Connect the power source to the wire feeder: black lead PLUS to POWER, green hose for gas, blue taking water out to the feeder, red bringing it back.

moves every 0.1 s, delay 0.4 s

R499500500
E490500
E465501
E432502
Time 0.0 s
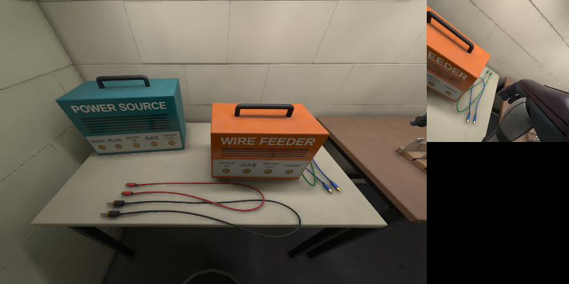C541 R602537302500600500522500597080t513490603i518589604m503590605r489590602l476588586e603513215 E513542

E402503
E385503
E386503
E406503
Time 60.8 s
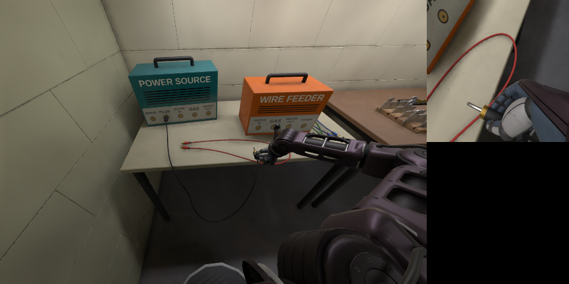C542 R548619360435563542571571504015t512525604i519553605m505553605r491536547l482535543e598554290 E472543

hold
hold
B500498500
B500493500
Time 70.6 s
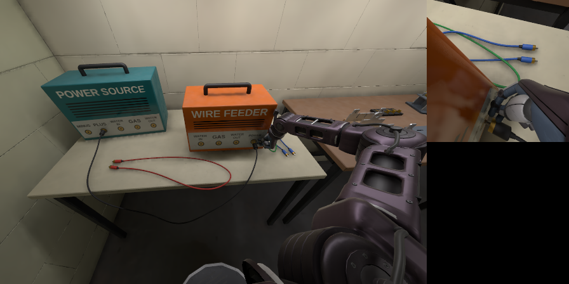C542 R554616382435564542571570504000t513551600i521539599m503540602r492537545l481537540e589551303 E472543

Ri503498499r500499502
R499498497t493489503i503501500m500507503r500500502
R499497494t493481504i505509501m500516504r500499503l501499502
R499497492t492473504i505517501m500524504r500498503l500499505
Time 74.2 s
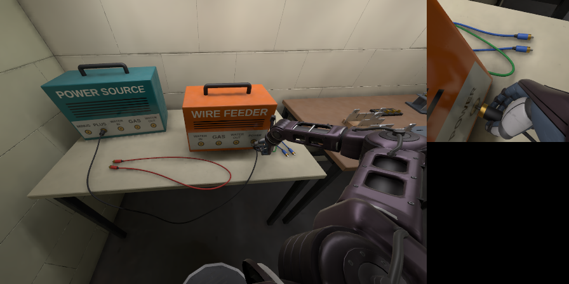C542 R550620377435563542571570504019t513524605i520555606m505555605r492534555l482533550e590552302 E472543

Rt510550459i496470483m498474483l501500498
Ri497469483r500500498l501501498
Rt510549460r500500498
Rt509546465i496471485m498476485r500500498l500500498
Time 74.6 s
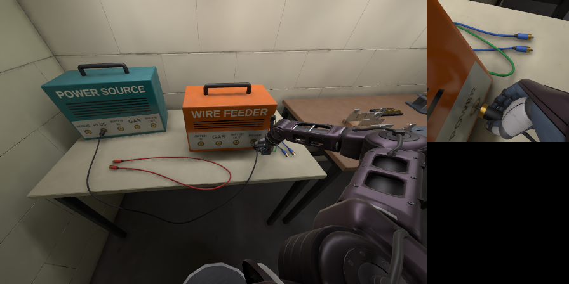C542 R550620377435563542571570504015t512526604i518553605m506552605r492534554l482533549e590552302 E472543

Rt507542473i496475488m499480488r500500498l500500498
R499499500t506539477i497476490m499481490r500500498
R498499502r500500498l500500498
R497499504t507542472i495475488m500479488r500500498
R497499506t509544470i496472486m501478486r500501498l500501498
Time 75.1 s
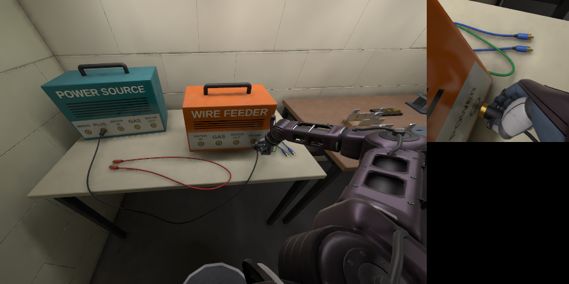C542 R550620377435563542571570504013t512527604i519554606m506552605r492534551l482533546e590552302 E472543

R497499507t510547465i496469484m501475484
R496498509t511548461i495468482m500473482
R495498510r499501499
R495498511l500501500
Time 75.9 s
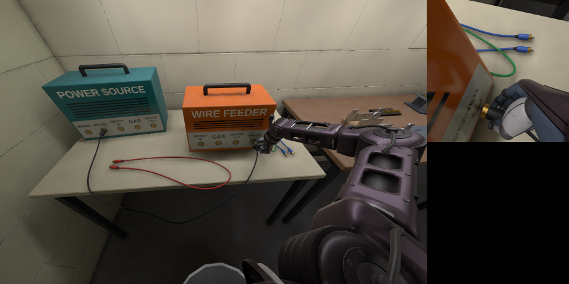C542 R549620379436564542571570502012t509528603i519554606m504552605r492535547l482535543e589552305 E472543

hold
R505494503t512540468i495470484m499483489
R506494501t509528483i497480491m500493495r500499503l500500501
R507495500t505501499i499497498m500508501r500497504l501498504
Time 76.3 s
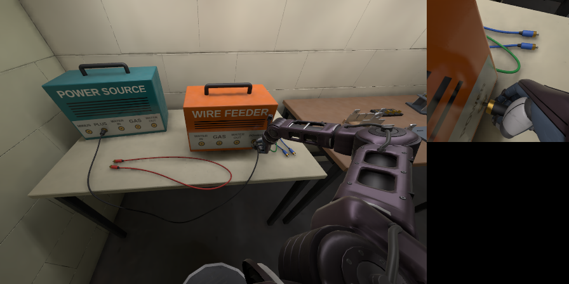C542 R548621379435564541571570502000t509536601i519552605m505543601r491536546l482536543e588551305 E472543

R508495499t504484503i500507500m500517503r500499506
Rt503482504i500508500m499517503r500499506l501498506
Rt504483503i500507500m499514502l500499504
R501499498t502491501m500505501
Rt500499500i500501500m500499500r500500502l500500501
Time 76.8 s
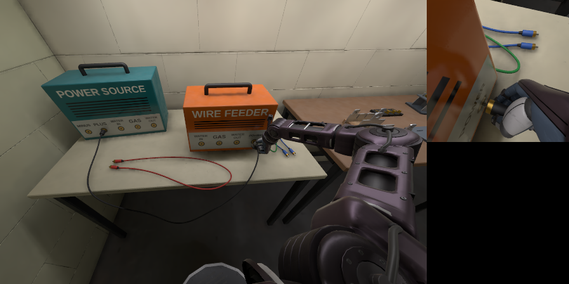C542 R548621379435564541571570502000t509535601i520552606m506544602r492535547l482535543e589551304 E472543

Ri500499500
Rt499503500
hold
hold
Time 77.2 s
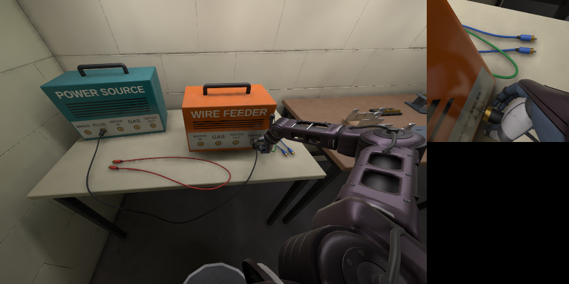C542 R549620379435563542571570504034t514516605i520561606m505563606r492534554l482533549e589552303 E472543

hold
R499498490499501499500
R500497482497503499500
R500496480494507499500
R500497483491510499500
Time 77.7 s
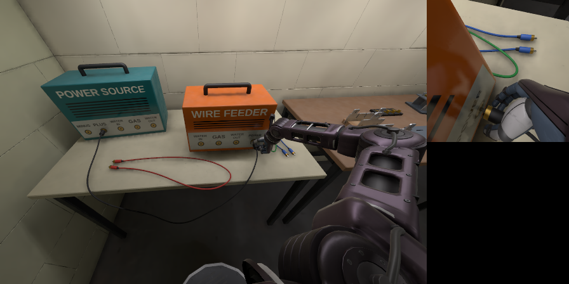C542 R550620379435563542571570504029t513518605i520560605m505560605r492534555l482533550e589552303 E472543

R499498491490510500500
R498498497490509500500
R499499500494506500500
R499499499
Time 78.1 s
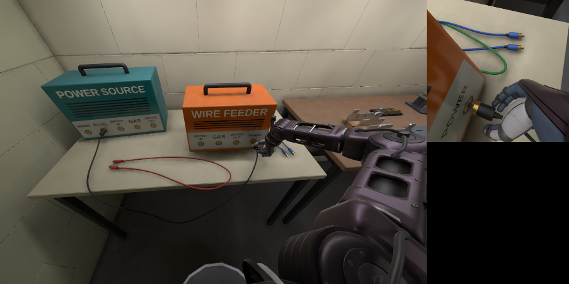C542 R550620373439567543572569494029t513518605i520560605m505560605r492534555l482533550e591552301 E472543

hold
hold
hold
R500501499t500506500i500495500m500495500
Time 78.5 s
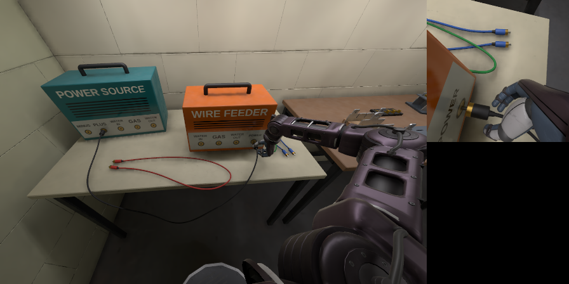C542 R550619371444571542570568479029t513518605i520560605m505560605r492534555l482533550e590551303 E472543

R500502499
R500502499t500506500i500494500m500495500
Rt500505500i500494500m500495500
Rt500505500i500494500m500495500
Rt500506500i500494500m500495500
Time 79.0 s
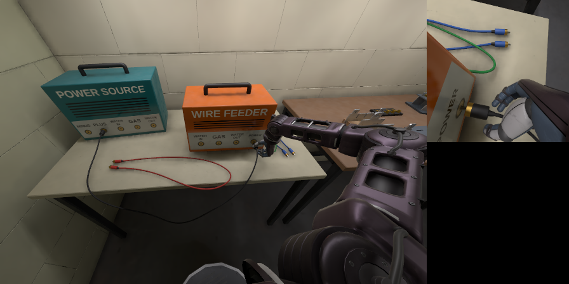C542 R550619371443571542570568479027t513519605i520560606m505559605r492534555l482533550e590551303 E472543

Rt500506500i500494500m500494500
Rt500506500i500494500m500495500
R499499501i500494500m500494500
R499499503t500501499i500498499m500493499
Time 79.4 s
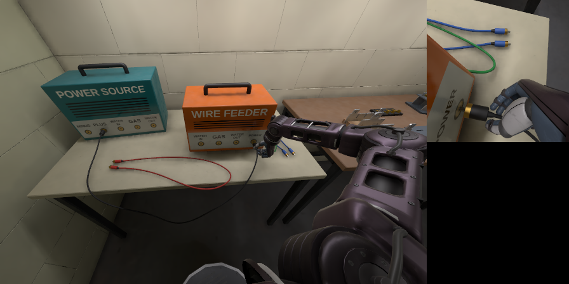C542 R550620371443571542570568479013t513526605i520552606m505553606r492534555l482533550e590551303 E472543

R498499505i500499499m500493499
R498499508t500506498i499495498m500496498
R497499509t502515496i499492497m500494496r500500499l500500499
R497498510t503523493i498489496m499491495r500500497l500500498
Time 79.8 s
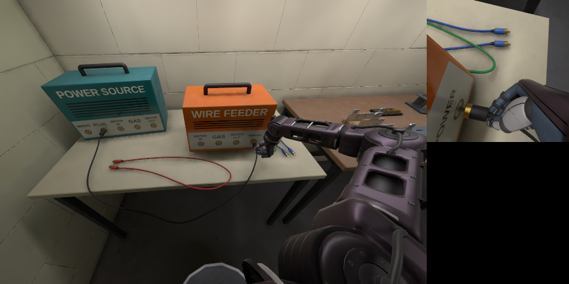C542 R550620371444571542571568479005t513530606i520547607m505548606r492534555l482533550e590551303 E472543

Rt504527490i497487495m499489494
Rl501500498
Rt505526489r500500498l501501498
Rr500500498
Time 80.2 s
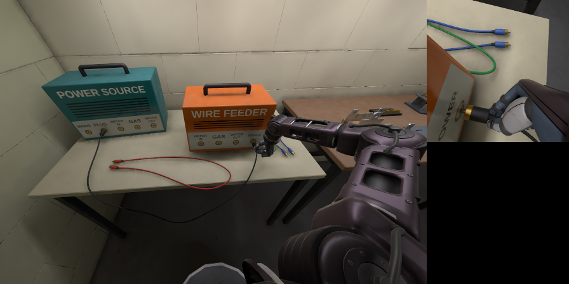C542 R550620372444572541571568479003t511529605i519544606m505546606r492534555l482533550e589551305 E472543

Ri498486494r500500498l500500498
R496499509t505528488i497485494m499487493r500500498l500500498
R496499511r500500498
R495499512t504529487m499487493r500500498l500500498
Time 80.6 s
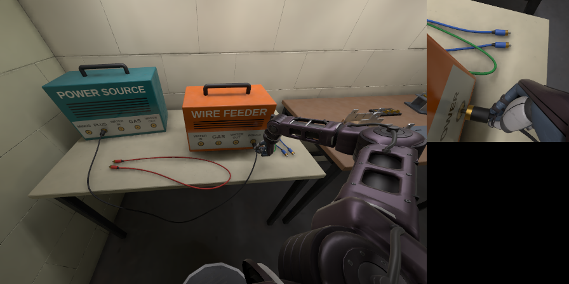C542 R550620373444572541571567479001t510531605i519544606m505546606r492534552l482533547e588551305 E472543

R494498510t504530487m499487493r500501498l500501498
R494497510
R494497511
hold
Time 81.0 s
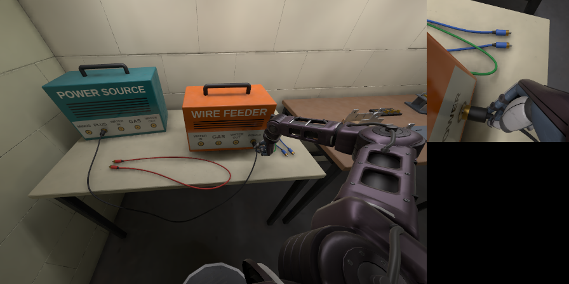C542 R550620374444572541571567478001t512530606i524542606m505545606r492534550l482534545e588551306 E472543

R495498511r500501499
hold
hold
hold
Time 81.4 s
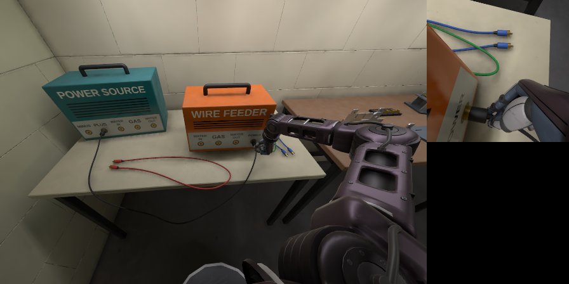C542 R550620375444572541571567478000t511530606i523543606m504544606r492535548l482535543e587551307 E472543

R495498505
R496499500
R497499498t504529487r499501500
R497499497
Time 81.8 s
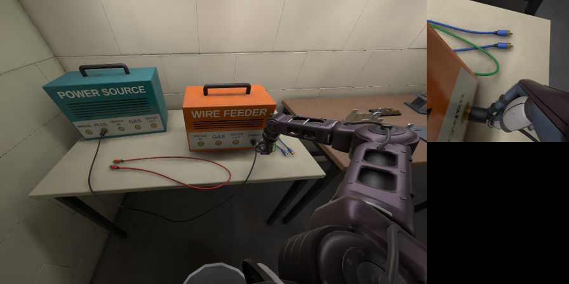C542 R550620375444572541571567478000t511530606i522543606m504544606r492535547l482535543e587551308 E472543

R497498497t504528488m500489493
hold
hold
hold
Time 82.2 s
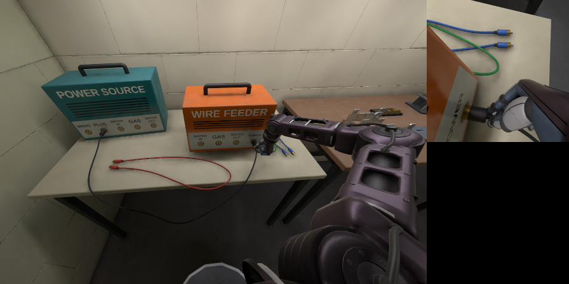C542 R550620374444572542570568478000t511530606i523543606m504544606r492535547l482535543e588551305 E472543

R499499498500500500500
hold
hold
hold
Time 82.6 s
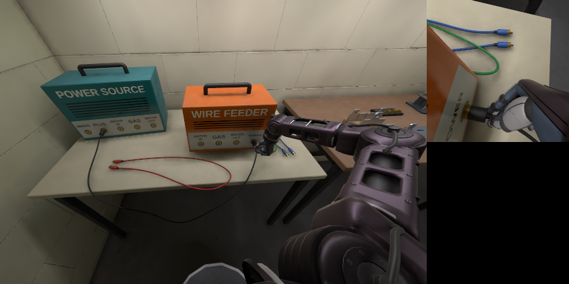C542 R550620373444571542570568479000t511530606i523543606m502543605r491536547l482535543e588551304 E472543

Rt504527489i494488495m502491495
Rt503516494i496495498m502498497r500500501l500500501
Rt501499498i497507500m501510499r500498505l500499502
Rt500490499i497515500m501515500r501497506l500499504
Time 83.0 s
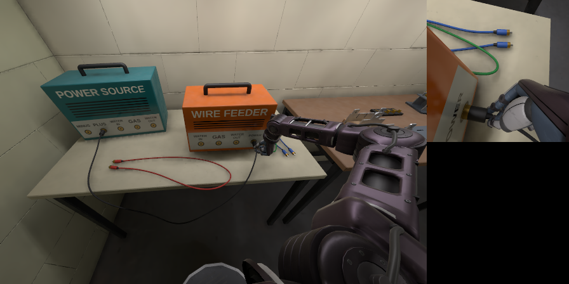C542 R550620373444571542570568478000t511530606i523543606m502543605r491536547l482535543e588551304 E472543

R500499498t501487499i499517499m501515500r500498506
Ri498513499r500500504
Rt500495500i499505500m500503500l500500501
Rt500499500i499500500l500500501
